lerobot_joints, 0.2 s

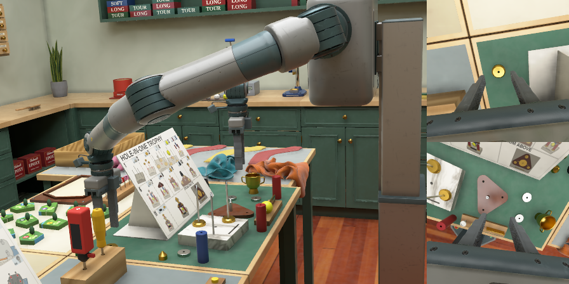R joints 77 33 -108 130 -115 79 -89, 403 -120 168, 0 -1 -100, 18 -98 1, 56. L joints 72 31 -101 66 82 -65 39, 695 275 70, 0 0 -100, 1 -100 0, 62. Torso joints 868. Base. Camera -126 1547 642, 34 -91 -22, -94 -34 -6
{"right_j1.pos": 77.0, "right_j2.pos": 32.8, "right_j3.pos": -108.2, "right_j4.pos": 130.2, "right_j5.pos": -115.4, "right_j6.pos": 79.0, "right_j7.pos": -88.5, "right_grip.pos": 44, "left_j1.pos": 71.5, "left_j2.pos": 31.5, "left_j3.pos": -100.7, "left_j4.pos": 66.5, "left_j5.pos": 82.4, "left_j6.pos": -65.2, "left_j7.pos": 38.6, "left_grip.pos": 49, "t1.pos": 867.9, "forward.pos": 0.0, "left.pos": 0.0, "turn_left.pos": 0.0}

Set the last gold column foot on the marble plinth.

{"right_j1.pos": 76.9, "right_j2.pos": 32.8, "right_j3.pos": -108.2, "right_j4.pos": 130.2, "right_j5.pos": -115.5, "right_j6.pos": 79.0, "right_j7.pos": -88.5, "right_grip.pos": 44, "left_j1.pos": 71.0, "left_j2.pos": 31.2, "left_j3.pos": -100.7, "left_j4.pos": 65.8, "left_j5.pos": 82.3, "left_j6.pos": -64.7, "left_j7.pos": 38.3, "left_grip.pos": 49, "t1.pos": 868.8, "forward.pos": 0.0, "left.pos": 0.2, "turn_left.pos": 0.0}
